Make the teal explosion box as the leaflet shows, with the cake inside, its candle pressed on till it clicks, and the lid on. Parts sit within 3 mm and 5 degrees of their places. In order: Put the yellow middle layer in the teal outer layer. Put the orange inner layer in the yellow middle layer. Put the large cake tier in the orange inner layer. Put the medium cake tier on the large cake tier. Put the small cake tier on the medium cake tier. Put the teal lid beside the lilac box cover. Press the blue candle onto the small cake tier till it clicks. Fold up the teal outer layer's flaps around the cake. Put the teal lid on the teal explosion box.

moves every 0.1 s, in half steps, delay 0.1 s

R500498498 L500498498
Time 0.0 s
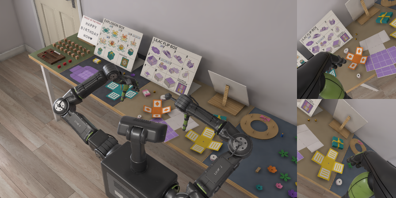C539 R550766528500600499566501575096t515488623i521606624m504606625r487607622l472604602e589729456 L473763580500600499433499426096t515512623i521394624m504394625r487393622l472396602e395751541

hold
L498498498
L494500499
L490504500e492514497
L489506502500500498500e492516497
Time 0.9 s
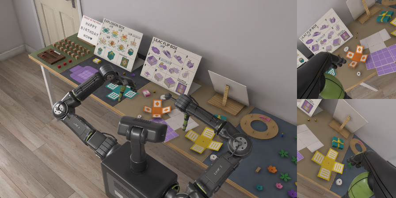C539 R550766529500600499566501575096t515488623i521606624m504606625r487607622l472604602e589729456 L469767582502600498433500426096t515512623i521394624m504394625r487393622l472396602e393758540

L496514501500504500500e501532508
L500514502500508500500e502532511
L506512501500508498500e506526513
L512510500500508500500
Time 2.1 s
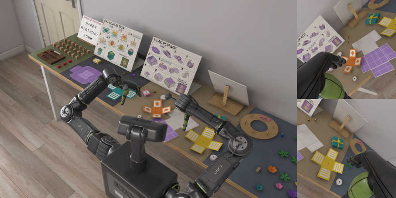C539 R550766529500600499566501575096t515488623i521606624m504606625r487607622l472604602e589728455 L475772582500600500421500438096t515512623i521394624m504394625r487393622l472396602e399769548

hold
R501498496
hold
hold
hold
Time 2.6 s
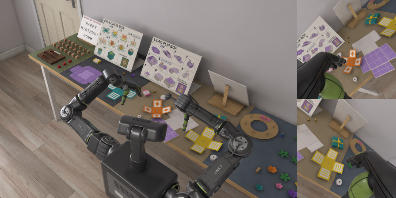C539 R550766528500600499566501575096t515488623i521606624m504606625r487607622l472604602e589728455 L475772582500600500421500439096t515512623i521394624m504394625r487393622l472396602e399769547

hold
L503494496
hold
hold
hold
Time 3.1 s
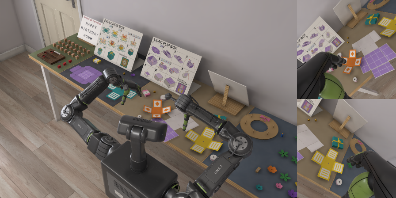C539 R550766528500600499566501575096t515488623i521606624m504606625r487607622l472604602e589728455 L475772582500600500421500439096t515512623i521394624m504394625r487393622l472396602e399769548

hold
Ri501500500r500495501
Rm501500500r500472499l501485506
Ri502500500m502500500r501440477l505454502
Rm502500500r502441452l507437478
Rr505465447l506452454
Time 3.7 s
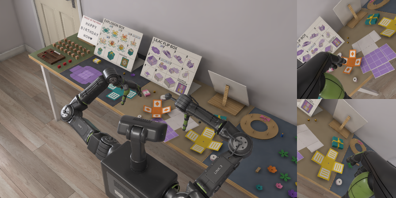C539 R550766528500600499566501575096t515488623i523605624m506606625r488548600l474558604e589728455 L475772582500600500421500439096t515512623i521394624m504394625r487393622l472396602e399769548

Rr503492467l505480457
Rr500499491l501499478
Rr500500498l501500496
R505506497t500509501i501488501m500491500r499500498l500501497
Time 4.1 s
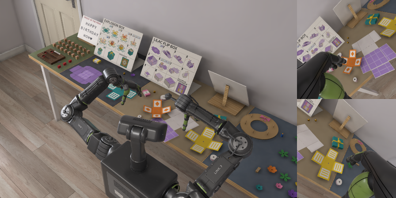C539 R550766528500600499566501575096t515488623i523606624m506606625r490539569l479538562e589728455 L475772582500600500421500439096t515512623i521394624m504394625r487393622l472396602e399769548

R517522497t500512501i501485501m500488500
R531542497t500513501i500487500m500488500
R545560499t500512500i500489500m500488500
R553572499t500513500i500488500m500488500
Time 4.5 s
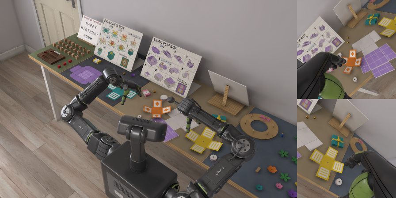C539 R558777529500600499566501575070t515504624i524587625m506590625r490540566l479539560e594734454 L475772582500600500421500439096t515512623i521394624m504394625r487393622l472396602e399769548

R555576499t500513500i500494500m500488500
R555578499t500505500i500495500m500495500e532542479
R557580497t500504500i500497500m500495500
R557578497t500501500i500498500m500499500
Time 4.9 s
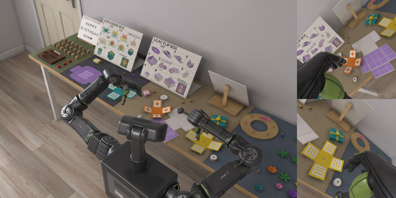C539 R569792529500600499566501575054t515513624i524580625m506582625r490540566l479539560e601744449 L475772582500600500421500439096t515512623i521394624m504394625r487393622l472396602e399769548

R555578499t500511499i499494500m500494499r500501498l500500498
R555576499502502500500t500502500i500498500m500498500r500501500l501500500
R553572499i500501500e517540481
R547566498t500496500i500502500r500500501l500500501e513532484
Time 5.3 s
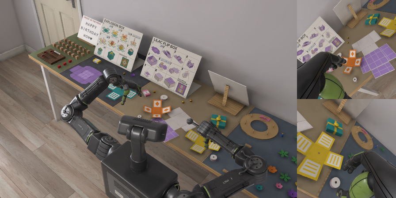C539 R582811529499600500567501574047t515517624i524578625m506578625r490541566l479539559e606755444 L476772582500600500421500439096t515512623i521394624m504394625r487393622l472396602e399769548

R535552496
R525532496
R512512498
hold
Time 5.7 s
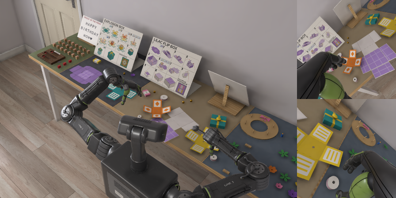C539 R586817529500600500567500574049t515515624i523578625m506578625r490540566l478539560e608759442 L475772582500600500421500439096t515512623i521394624m504394625r487393622l472396602e399769548

hold
R498498498
hold
hold
R499496496
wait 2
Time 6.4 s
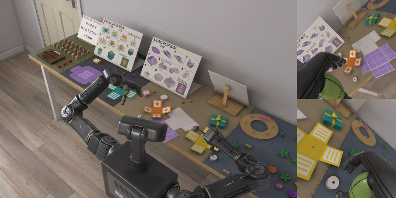C539 R586817529500600500567500574049t515515624i523578625m506578625r490540566l478539560e608759442 L475772582500600500421500439096t515512623i521394624m504394625r487393622l472396602e399769548

hold
R500520498
R500542500500500498500
R498552502
R498552502
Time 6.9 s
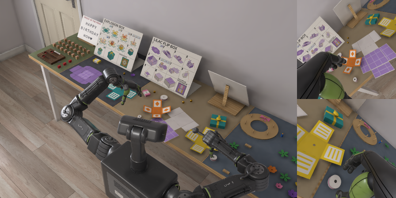C539 R586823529500600500567500574049t515515624i523578625m506578625r490540566l478539560e607763444 L475772582500600500421500439096t515512623i521394624m504394625r487393622l472396602e399769548

R498544500
R498530498e499512504
R501514496
R500502498
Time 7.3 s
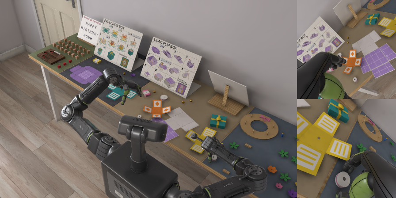C539 R586832530500600500567500574049t515515624i523578625m506578625r490540566l478539560e607767445 L476772582500600500421500439096t515512623i521394624m504394625r487393622l472396602e399769548

hold
hold
Rt500506500i500494500m500494500
Rt500512500i500488500m500488500
Ri500488500m500488500
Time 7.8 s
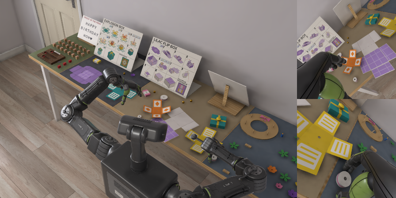C539 R586832530500600500567500574044t515517624i523576625m506576625r490540566l478539560e607767445 L475772582500600500421500439096t515512623i521394624m504394625r487393622l472396602e399769548

Rt500504500i500499500m500499500
Rt501509499i500497499m500498499r500500498l501500498
Rt501514497i499495498m500495497r500500497
Rl501500497
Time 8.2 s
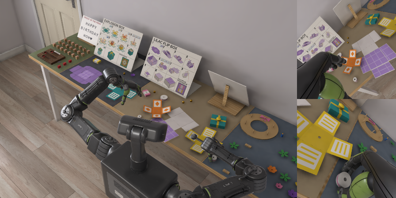C539 R585832530500600500567500574030t515525624i524569625m506569625r490540565l479539559e607767445 L475772582500600500421500439096t515512623i521394624m504394625r487393622l472396602e399769548

Rt501513497i499492498m500493498r500500497
Rt501508498i500494499m500496499r500500497l501500498
Rl501500498
Rr500500497l500500498
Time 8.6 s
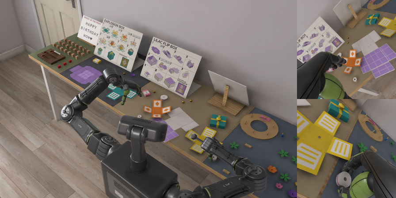C539 R586832530500600500567500574028t515525624i524569625m506568625r490540562l479539556e607767445 L475772582500600500421500439096t515512623i521394624m504394625r487393622l472396602e399769548

Rt500509498i499495499l500500498
hold
Rr500501497l500501498
Li501500500r500508501l500501501
Li502500500m501500500r500538496l502520507
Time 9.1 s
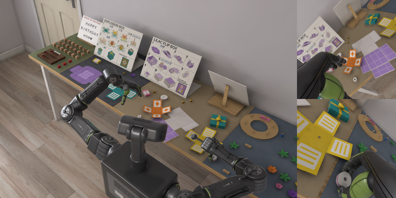C539 R586832530500600500567500574028t515525624i524569625m506568625r490541558l479540553e607767445 L475772582500600500421500439096t515512623i521394624m504394625r487393622l472396602e399769548

Rr500501499l500501499 Lm502500500r502563471l505552498
Li502500500r502554450l507563471
Lr502528451l505542452
Rr499501499l500501499 Lr501505472
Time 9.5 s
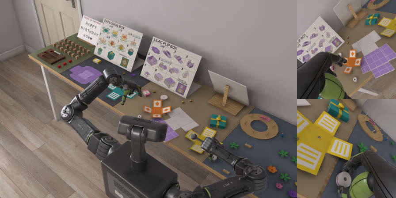C539 R586832530500600500567500574028t515525624i524569625m506568625r490542557l478541552e607767445 L475772582500600500421500439096t515512623i523395624m506394625r489459584l478457590e399769548

Ll500500482
Lr500500497
R501488496 L511502496498494502500t500489501i500515501m500512500l501500498
R500466498 L529512495493480505500t500488501r500500499
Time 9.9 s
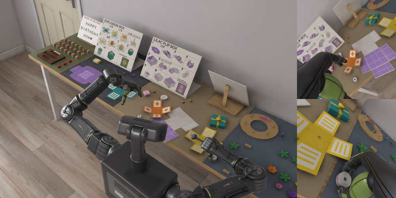C539 R586832530500600500567500574028t515525624i524569625m506568625r489542556l478542551e607766445 L476772582500600500422500438096t515512623i524395624m506394625r490460567l478461561e401770549

R502442498 L552526494489466508500t500487501i500513500m500512500
R501424494 L572534496486454510500t500488500i500510500m500512500e588516555
R502418474 L582538493484448512500t500487500i500512500m500512500e591496549
R505424446 L584538492484446510500t500488500i500512500m500512500e590484541
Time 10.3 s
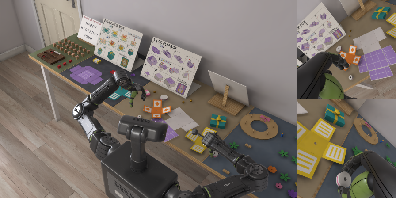C539 R586819529501600500567500574028t515525624i524569625m506568625r489542556l478542551e608759441 L488778581495599490442489419068t515495624i524414626m506411625r490460566l479461560e419774561

R507440420 L585540490482444509500t500489500i500512500m500512500e586480534
R507454410t501511498i499494499r500501500 L584540492481444507500t500490500i500512500m501512500e581474527
R508468404t501513497i499493499m500495499 L582542493481446505500t500490500i500505500m501512500
R510474402t501514497e508492404 L582542493480446501500t500491500i500505500m500505500e575472514
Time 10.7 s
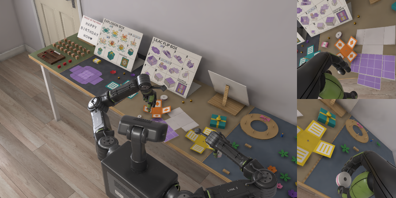C539 R587807512501600500567499574028t515525624i523569625m506568625r490543556l478542551e611755423 L507788579496596474481474405039t515482624i524429626m506426625r490460566l479461560e439770567

R510478404i499492498e502494401 L581544491478444498500t500497500m500505500e563460508
R507474406m500494498 L578540493480444497500t500497500m500502500e566462503
R505476420t501513497 L580542493481444495500t500497499i500502499m500503499l500500499e565474501
R504478440 L578540493481444493500t501490498i499505499m500505498r500500498l500500498e561480498
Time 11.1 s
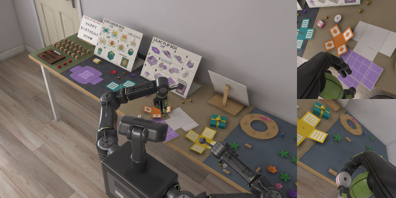C539 R590801489501600500567499574028t515526624i523568625m506568625r490543556l478542551e610755402 L527798576512590459525457413027t515475624i524433625m507433625r490460566l479461560e453762568

R504484464 L578542493481444491500t500499500i499500500m499500500r500499500l500500499e563494496
R500494486t501509498i500495499m500496499 L576544492482444489500i500499501m500499501r500500501
L574542492484446487500r500500501l500500501
L572540492486448486500
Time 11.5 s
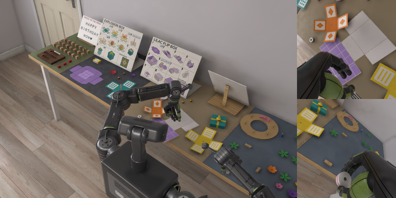C539 R590800485501600500567500574028t515526624i524569625m506568625r490543556l478542551e609755397 L546808574537583458553444437025t515473624i523433626m506433625r490460566l479461559e466764566

L562534490488454488500
L546524491489464490500
L529514495493476493500
L511506498
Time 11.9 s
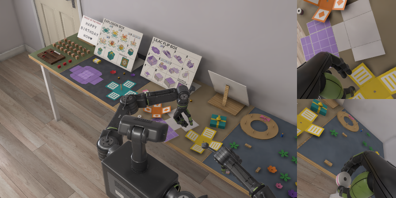C539 R590800485501600500567500574028t515526624i524569626m506568625r490543556l478542551e610755397 L558814573553577464564436458026t515474624i524433626m506433626r490460566l478461560e474769565

hold
hold
hold
hold
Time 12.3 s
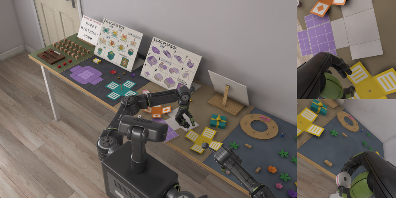C539 R590800485501600500567500574028t515526624i524569626m506568625r490543556l478542551e610755397 L558814573554577465564436458026t515474624i524433626m506433626r490460566l478461560e474769565

hold
L496498501
hold
Rt502509498m500496499
hold
R498498500502500500500
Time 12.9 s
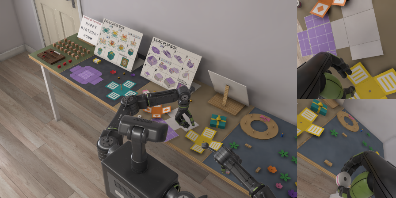C539 R590800485501600500567500574028t515526624i524569626m506568625r490543556l478542551e610755397 L558814573554577464564436458026t515474624i524433626m506433626r490460566l478461560e473769565

L498502502
L493518507
L488538512
L488550514
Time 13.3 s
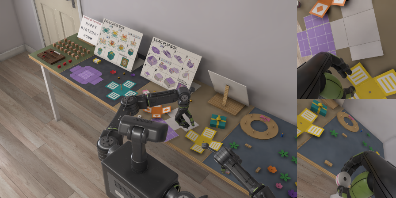C539 R590800485500600501567499574028t516526624i524569626m506568625r490543556l478542551e609755397 L557817574554577465564436458026t515474624i524433626m506433626r490460566l478461560e472772565

L492550511502502500500
L500546502e500518498
L505538495e509514497
R498498498 L514520488e511504496
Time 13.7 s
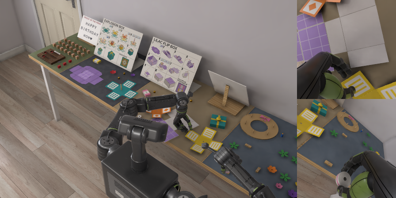C539 R590800485500600501567499574028t516526624i524569626m506568625r490543556l478542551e609755397 L556828576553577464564436457026t515474624i524433626m506433626r490460566l478461560e472776565

L521502485e517498495
L516482488
L510468491
L508464491
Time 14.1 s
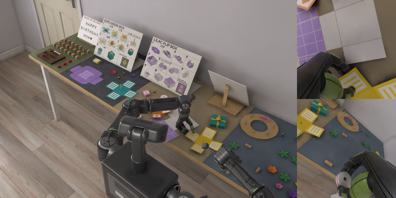C539 R590800485500600501567499574028t516526624i524569626m506568625r490543556l478542551e609756397 L560827573553577465564436457026t515474624i524433626m506433626r490460566l478461560e476774564

R498498500 L510468489
L510486491
L509502493
L507510495
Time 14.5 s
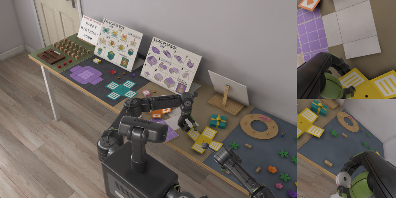C539 R590800485500600501567499574028t516526624i524569626m506568625r490543556l478542551e609755397 L562824572553577465564436457026t515474624i524433626m506433626r490460566l478461560e478773563

L505510495
L503506496
hold
hold
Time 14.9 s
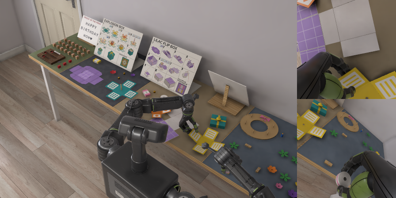C539 R590800485500600501567499574028t516526624i524569626m506568625r490543556l478542551e609755397 L564825571553577465564436457026t515474624i524433626m506433626r490460566l478461560e479774563

L506504491
L512508486
L510506489
hold
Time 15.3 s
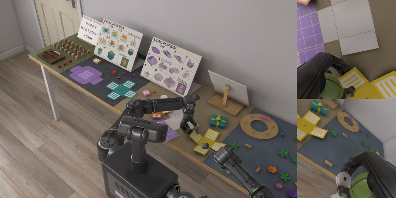C539 R591800485500600501567499574028t516526624i524569626m506568625r490543556l478542551e609755397 L566827569553577465564436457026t515474624i524433626m506433626r490460566l478461560e481775562

hold
hold
L505502495
L512506490
L510506491
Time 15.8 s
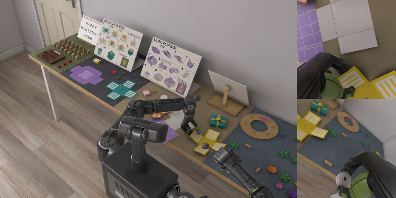C539 R590800485500600501567499574028t516526624i524569626m506568625r490543556l478542551e609755397 L567828568553577465564436457026t515474624i524433626m506433626r490460566l478461560e482775562

hold
hold
hold
Lt502483499
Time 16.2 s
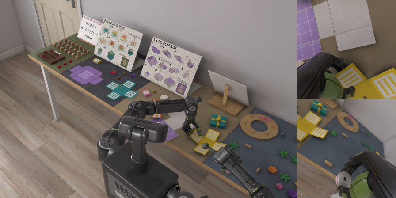C539 R590800485500600501567499574028t516526624i524569626m506568625r490543556l478542551e609755397 L568828568553577465564436457026t515474624i524433626m506433626r490460566l478461560e483775562

Lt505468490
Lt506463484
Lt507467481
hold
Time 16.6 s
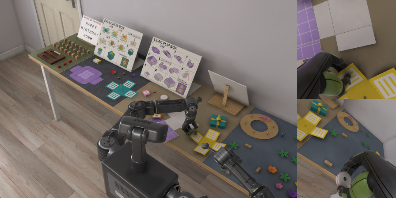C539 R591800485500600501567499574028t516526624i524569626m506568625r490543556l478542551e609755397 L568828568553577465564436457000t521440613i524431626m506432626r490460566l478461560e483775562

Rt500509498i498494498 Lt505476478
Lt505476475m500502499
Lt504478477i499506499
Lt503483483i499512498m500506498
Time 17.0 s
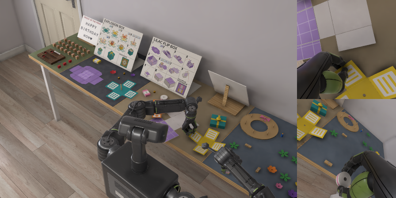C539 R590800485500600501567499574028t515525624i523569625m506568625r490543556l478542551e609755397 L568828568553577465564436457000t522430606i525422627m507426627r490460566l478461560e483775562

Lt503487487
Lt503488488
L496500499500500500500
L498496500
L498476500
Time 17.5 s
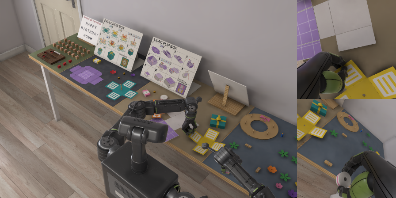C539 R590800485500600501567499574028t515525624i523569625m506568625r490543556l478542551e609756397 L567828568553577464564436457000t523430606i525423626m507426627r490460566l478461560e483775562

L498452500
L498428498
L496410497
L498400498e509446495
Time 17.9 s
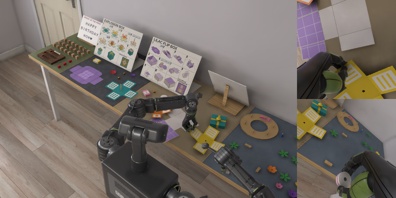C539 R590800485500600501567499574028t515525624i523569625m506568625r490543556l478542551e609755397 L567814568553577465564436457000t523430606i525424626m507425627r490460566l478461560e483769562

L498398498e511442492
L498398498e510446489
L496400497
L498396500
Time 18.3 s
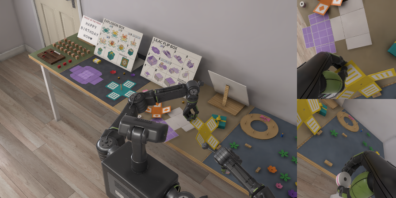C539 R591799485500600501567499574028t515525624i523569625m506568625r490543556l478542551e609755397 L567794568553577465564436457000t523430606i525424626m507425627r490460566l478461560e485757559

L498402500e518440477
L498402498e517430470
L496406497
L496424499
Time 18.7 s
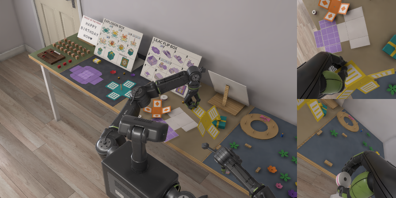C539 R590800485500600501567499574028t515525624i523569625m506568625r490543556l478542551e609755397 L568773568553577465564436457000t523430606i525424626m507425627r490460566l478461560e489743554

L498448500
L498474500e506480487
hold
L496498501
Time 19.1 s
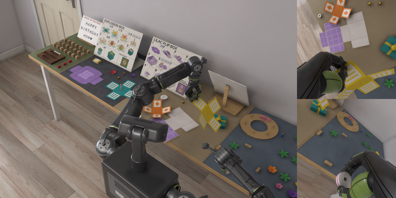C539 R591800485500600501567499574028t515525624i523569625m506568625r490543556l478542551e609755397 L568763568553577465564436457000t523430606i525424626m507425627r490460566l478461560e491738550

hold
hold
B501504500
B503510500
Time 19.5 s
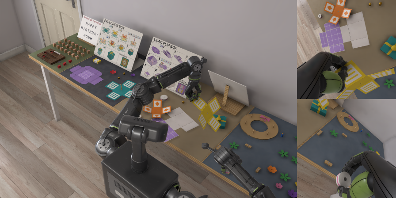C539 R590800485500600501567499574028t515525624i523569625m506568625r490543556l478542551e609755397 L568763568553577465564436457000t523430606i525424626m507425627r490460566l478461560e491738551

Rt499509498i500495499 B505518500
B506525499
B508532499
B510539499
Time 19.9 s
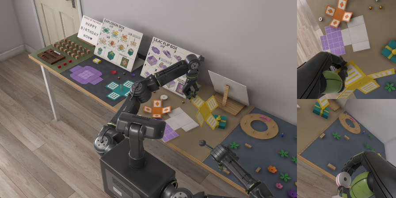C539 R586800492500600501567499574028t514526624i524569625m506568625r490543556l478542551e603755406 L563764575553577465564436457000t523430606i525424626m507425627r490460566l478461560e485739560

B511545500
B512549499
B514554499
B515559499
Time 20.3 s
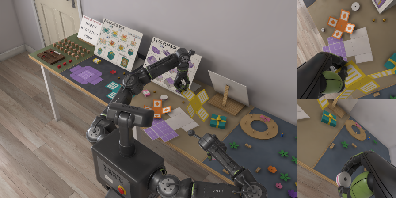C539 R574800509500600501567499574028t514526624i524569625m506568625r490543556l478542551e591755424 L551764592553577465564436457000t523430606i525424626m507425627r490460566l478461560e473739578

Rt502509498 B516562499
B516564499
B517567499
B517569499
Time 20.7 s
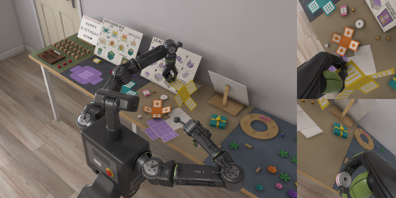C539 R558800533500600501567499574028t515526624i524569625m506568625r490543556l478542551e574755448 L536764616553577465564436457000t523430606i525424626m507425627r490460566l478461560e457738603

B518569498
B518568498
B517567499
B516565499
